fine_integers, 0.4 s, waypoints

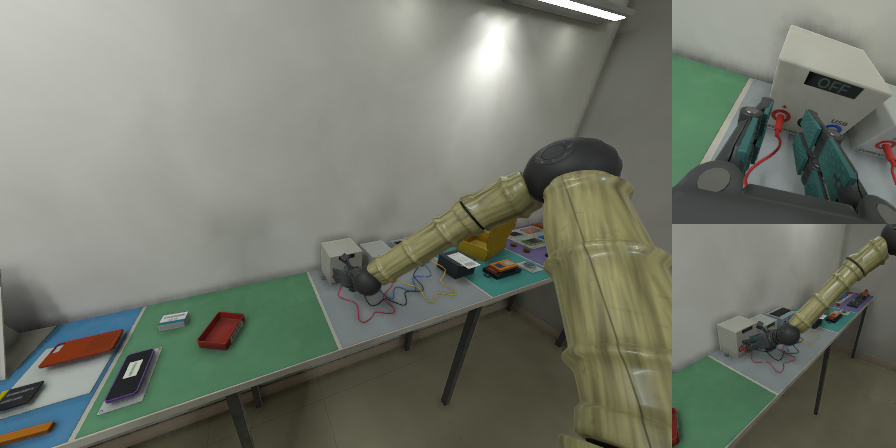R 846 -186 106, 86 13 -49, 15 -99 0, 36. Camera 141 -19 637, 90 -18 -40, -20 -98 0
84649,-18622,10584,-26438,-2001,-15416,3600

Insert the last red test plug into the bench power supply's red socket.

80162,-19311,17289,-27325,-2140,-13991,5734
